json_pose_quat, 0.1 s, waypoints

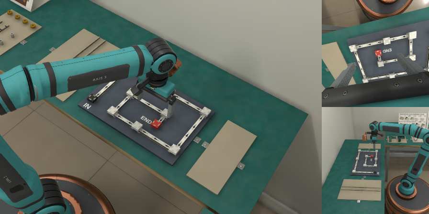R 388 -289 174, 0 0 -100, 23 97 0, 110. Camera -392 -541 1179, 60 18 -78, 36 -93 7
{"arm": {"position": [0.388, -0.289, 0.174], "rotation": [0.000, 0.117, 0.993, -0.002], "gripper": 0.110}}

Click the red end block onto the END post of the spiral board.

{"arm": {"position": [0.382, -0.288, 0.194], "rotation": [0.001, 0.121, 0.993, -0.001]}}
